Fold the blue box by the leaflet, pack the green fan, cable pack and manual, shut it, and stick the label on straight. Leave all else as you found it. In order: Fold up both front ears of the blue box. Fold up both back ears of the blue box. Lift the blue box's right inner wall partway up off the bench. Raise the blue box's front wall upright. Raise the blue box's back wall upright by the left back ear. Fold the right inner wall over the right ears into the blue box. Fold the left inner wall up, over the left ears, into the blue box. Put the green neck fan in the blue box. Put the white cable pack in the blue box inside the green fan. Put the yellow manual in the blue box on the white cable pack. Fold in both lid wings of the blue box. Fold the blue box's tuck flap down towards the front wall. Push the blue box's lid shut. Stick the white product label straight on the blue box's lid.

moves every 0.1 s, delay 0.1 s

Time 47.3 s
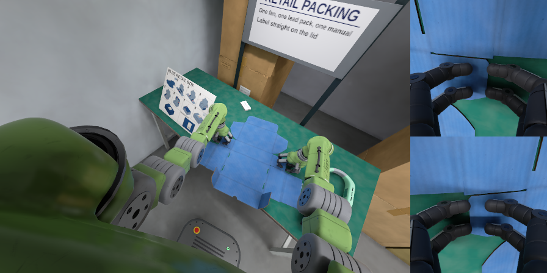C554 R611697340482598509413480544018t518482631i518516630m482515630r482482631e582614272 L528697382518598491413520544018t518518631i518484631m482485631r482518631e485619319

R493498502 L506498496t500497499i500501499m500501499r500497499
R494495502501500502500i500499500m500499500r500504499 L505494496499500498500t500493497i500506497m500506497r500492496
R494491501502500503500t500508496i500495498m500495498r500508496 L505491496499500497500t500489494i500510495m500510495r500486493
R493487501503500504500t500511494i500492496m500492496r500512493 L506486496498500495500t500485492i500514493m500514493r500481489
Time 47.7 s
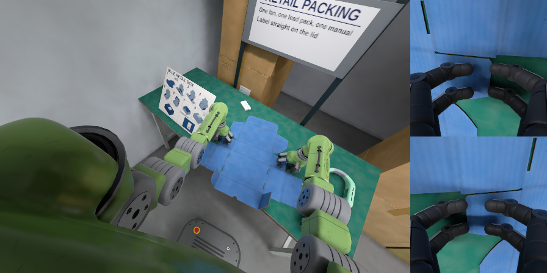C554 R610696339481598509413479544021t518478633i518515630m482515630r482478633e581614270 L528696381519598490413521544018t518521632i518487629m482487629r482521632e485619317

R491484502504500506500t500513493i500491495m500491495r500515492 L507483494497500493500t500486493i500510495m500510495r500482491
R489483504504501508500t500513493i500492496m500492496r500516492 L510483493496500491500t500490495i500504498m500504498r500486493
R487484505505501510500 L512485491496499490500t500496499i500496503m500495503r500494498
R484486506506502510500t500507498i500501501m500501501r500508497 L514487491496498490500t500501503i500491505m500491505r500500502
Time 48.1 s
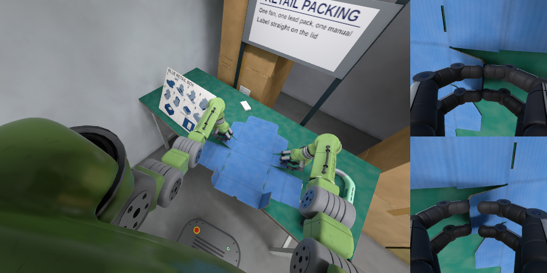C554 R610688341474596514415471544006t518484628i518506626m482506626r482484628e582613270 L530688381527595487415530543000t518512625i518498624m482498624r482511626e483619319

R483488507507502509500t500500503i500506503m500506503r500500502 L514489491497498490500m500493504
R482489507508502508500t500499505i500504503m500504503r500499504 L515489490498498489500m500495503
R481491507509501507500i500503502m500503502r500499503 L516490489499499488500i500497502m500497502r500501503
R480494507509500507500t500498504i500502501m500502501r500499502 L517493489500500488500t500502504i500497501m500497501
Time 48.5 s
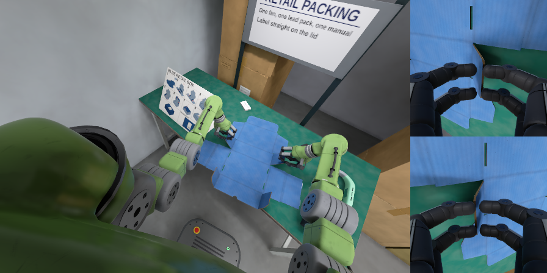C554 R604681343464590525420457542004t518490625i518509628m482509628r482490627e582613267 L535681379541590485419543540006t518512625i518489628m482490629r482511627e481620317

R479497508510499507500t500496505i500503501m500503501r500498502 L517496488501501488500t500503505m500497501r500502502
R479500508510497507500i500503501m500503501r500497502 L519500487501502488500i500498501
R478503508509496507500t500491508i500505502m500505502r500495503 L520503487500504489500i500498501r500503502
R478503509507495508500t500492506r500496502 L520506486497506490500t500507506i500497501m500497501r500503502
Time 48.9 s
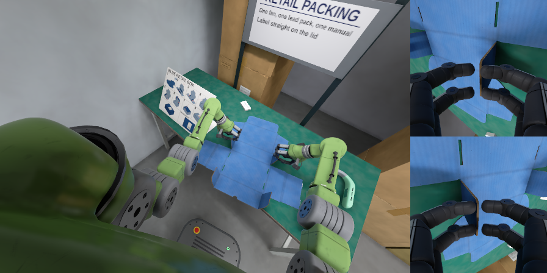C554 R597679347457584534423446534006t518490627i518511629m482511629r482488629e580615264 L542678375553583486427554542006t518509625i518487629m482487630r482512629e480623313

R477501509505494508500t500497502 L521501488497506491500t500503502
R477502509502494506500r500498501 L521503487497506495500t500501501r500502502
R477504509500494503500t500502498 L521504487498506499500r500502501
R479507509498495501500r500499500 L519507488497505501500r500501500
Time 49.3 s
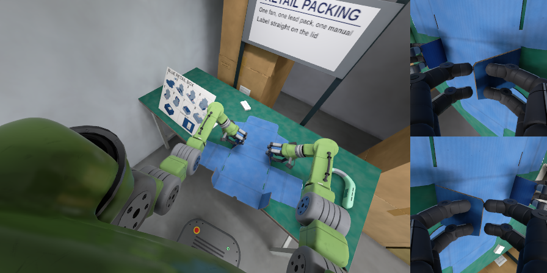C554 R586680351445576535427437524016t518483632i518515630m482515630r482484631e579616265 L551680369560576476437563546016t518516631i518484630m482485631r482515631e481623313

R481510508497496501500r500501500 L517510489497504501500
R485511506497497501500r500501500 L513511492498503501500t500500499
R489509504498498501500r500501500 L510509494498502501500
R493506501 L505506496499501501500
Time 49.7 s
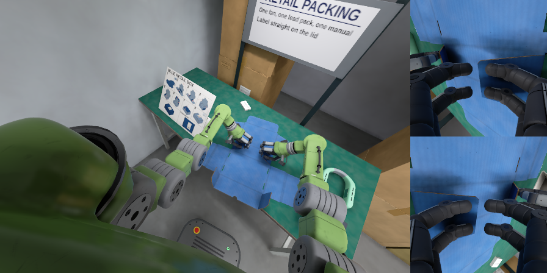C554 R580685354442577528426436522015t518484630i518515630m482515630r482484631e578614271 L558685365557576470439564547015t518515630i518484630m482484631r482516631e487620316

R496502500500499500500 L502502497
R498501499 L501501497500500500500
R498501499499500500500 L501501498
R498501500 L501502498499501501500
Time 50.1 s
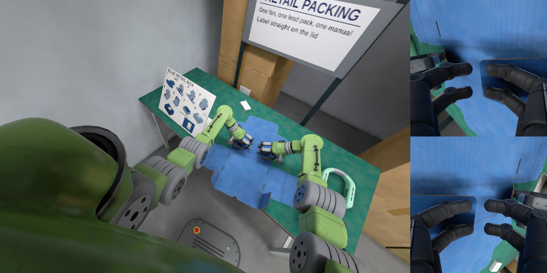C554 R578686355442576527426436522015t518485630i518515630m482515630r482485631e579613273 L559686364557576469439564546015t518516630i518484630m482484631r482516631e488618317

R498502500
R498502499500499500500 L501501499
R498501499t500500501 L500502498
R498500499 L500501498t500500501
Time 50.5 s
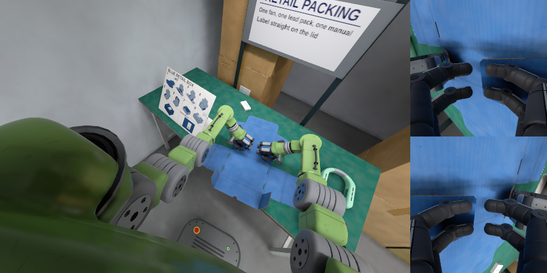C554 R578687355441577526426436522015t518485630i518515630m482515630r482485631e579613274 L560687364556577468439564546015t518516630i518484630m482484631r482516631e489617318

hold
R505491496501502500500 L493491501501499499500
R512481492503503498500 L486481505504497498500
R518478489503505494500 L480478508507495501500
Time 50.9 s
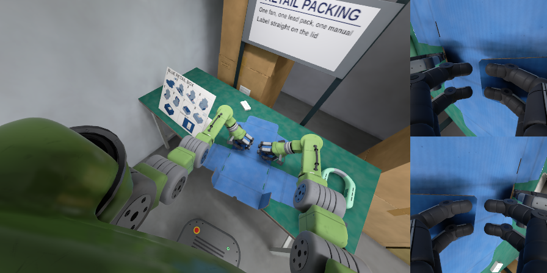C555 R579685354442577528426436522015t518485631i518515630m482515630r482485631e578613273 L558685365556577470438564547015t518515631i518484630m482484631r482516631e488618317

R520481487501506490500t500499500 L477480508508493505500
R524486486499507488500 L475485511508492508500
R527491486497508488500 L473492514507492509500
R530498486494508490500 L471498516505493511500
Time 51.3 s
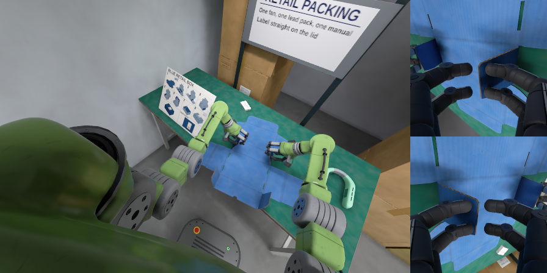C554 R589679350456584533420447529015t518484631i518515630m482515630r482485631e576616265 L549678370553584484429553547015t518516631i518484630m482484631r482516631e483623311

R530501486492507491500 L471500516503493512500
R525492488492505491500t500501500 L475492513503495512500
R518482491493503491500 L481482509503497511500
R509483494495501494500 L489483504502499507500
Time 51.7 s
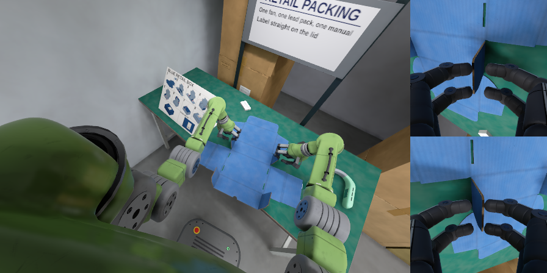C554 R601677344471592528417461541015t518484631i518515630m482515630r482485631e576615262 L537677376540592493418539543015t518516631i518484630m482484631r482516631e481622310

R502493496
R500499498500500499500 L499499498500500501500
hold
R500499500500500500500
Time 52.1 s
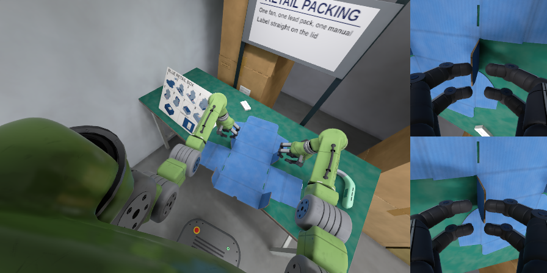C554 R603674343475593525416466542014t518485631i518515630m482515630r482485631e576613263 L536674377535593494416534542015t518516631i518484630m482484631r482516631e481621311

hold
R499499499 L500499499
hold
hold
hold
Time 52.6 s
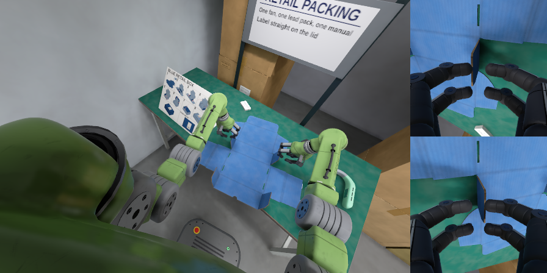C554 R602674343474593525416466542014t518485631i518515630m482515630r482485631e576613263 L536674377535593494416534542015t518516631i518484630m482484631r482516631e481621311

R500499498
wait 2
R499499499
hold
R502501492 L502495492500501504500t500506500i500494500m500494500r500505500
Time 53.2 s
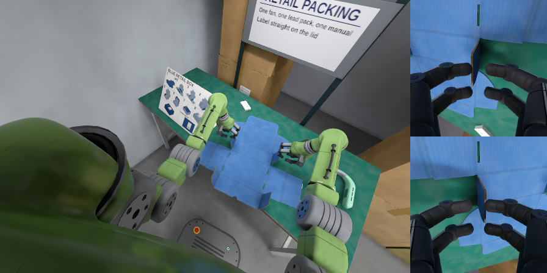C554 R603674343474593525416466542014t518485631i518515630m482515630r482485631e576613263 L536674377535593494416534542015t518516631i518484630m482484631r482516631e481621311

R507505481498500499500 L507488481501501510500t500511500i500489500m500489500r500511500
R512509468497500498500 L514484469502501516500t500516500i500484501m500484501r500516501
R516511459496499498500 L521484459502502519500t500515505i500482508m500482508r500519508
R519513453495499498500 L528490455502502519500t500515512i500481515m500481515r500519515e527494483
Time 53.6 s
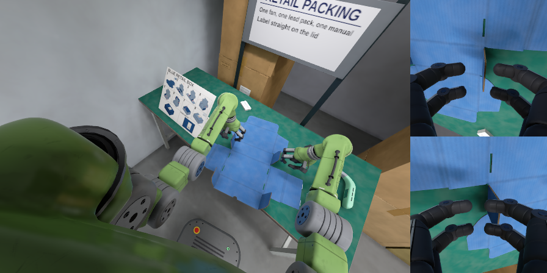C554 R606677334476595522416468543014t518485631i518515630m482515630r482485631e576615258 L539670368520598495412520544039t518528631i518473631m482473631r482527631e485619307

R520513452495499498500 L533500456503501515500t500517514i500481514m500481514r500519514e527498483
R519513453495499498500 L531516464503500509500t500518510i500482508m500482508r500518508e521503485
R518513454495499498500e500503490 L523533475502500505500t500518505i500483503m500483503r500517503e514509489
R516513457495499498500e499508484 L512542485t500518502i500482501m500482501r500518501e506507496
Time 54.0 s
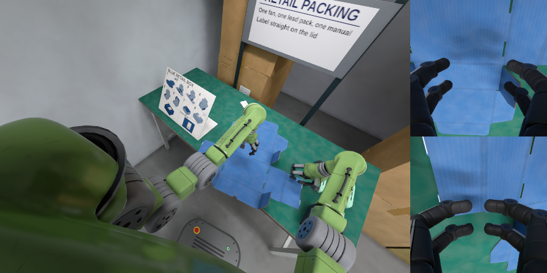C554 R614682315478596516414473544014t518485631i518515630m482515630r482485631e575619250 L551672353502600500411502545084t518549646i518449646m482449646r482551646e494619300

R513511463496499498500 L504540494t500520500i500481500m500481500r500518500
R509507474 L499528499500500500500t500514500i500485500m500485500r500515500
R504502488 L498514500t500510499
Lr500504500e499507499
